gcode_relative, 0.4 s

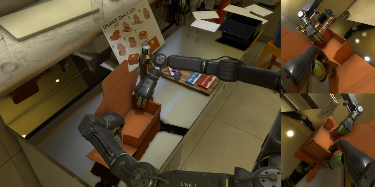R 615 -96 43, 17 14 -98, -8 99 13, 6, tips 15 31 125, 22 52 123, 6 53 123, -11 44 55, -22 41 51. L 607 100 46, 9 -17 -98, 2 98 -17, 0, tips 18 -34 108, 20 -48 107, 6 -46 60, -10 -43 56, -22 -42 51. Base. Camera 115 620 911, 43 -60 -67, -82 -58 -1

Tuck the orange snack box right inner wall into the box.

T1 G91 G1 X0.7 Y2.1 Z8.7 A-4.0 B-0.1 C-0.2 S0.4
T1 M100 (thumb) 2.9 17.0 -11.0
T1 M100 (index) -0.9 -9.8 -3.9
T1 M100 (middle) -0.9 -8.3 -4.5
T2 G91 G1 X1.3 Y-0.1 Z-0.9
